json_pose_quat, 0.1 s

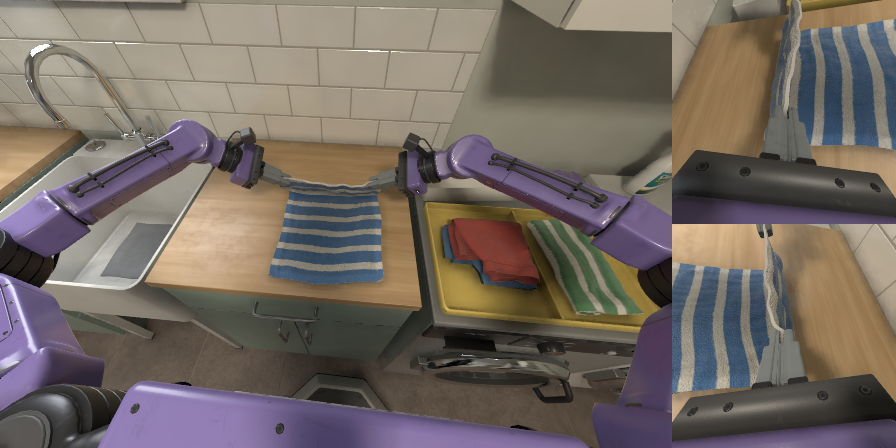R 591 -44 148, 21 79 -57, 94 1 35, 3. L 580 190 144, 24 -74 -63, -94 -1 -35, 3. Base. Head 6 52. Camera 125 8 565, 61 6 -79, 10 -99 0
{"right": {"position": [0.591, -0.044, 0.148], "rotation": [0.196, -0.567, -0.682, -0.418], "gripper": 0.003}, "left": {"position": [0.580, 0.190, 0.144], "rotation": [0.165, 0.588, -0.684, 0.398], "gripper": 0.003}, "base": [0.000, 0.000, 0.000], "head": [0.104, 0.907]}

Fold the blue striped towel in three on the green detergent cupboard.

{"right": {"position": [0.571, -0.044, 0.120], "rotation": [0.163, -0.547, -0.690, -0.445], "gripper": 0.000}, "left": {"position": [0.556, 0.189, 0.119], "rotation": [0.132, 0.569, -0.692, 0.425], "gripper": 0.000}}
